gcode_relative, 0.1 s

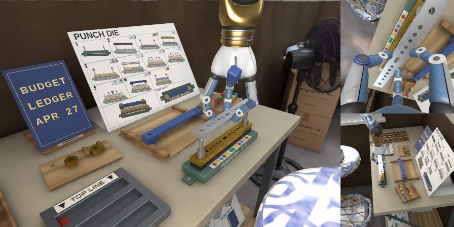R 385 -89 909, 1 0 -100, 100 3 1, 42, tips 0 -19 145, 28 19 147, -28 19 147. Base. Camera 158 301 1126, 65 -61 -44, -69 -72 -2

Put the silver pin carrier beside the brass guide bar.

G91 G1 X0.1 Y0.2 Z-2.0 A0.0 B0.0 C0.0 S26.8
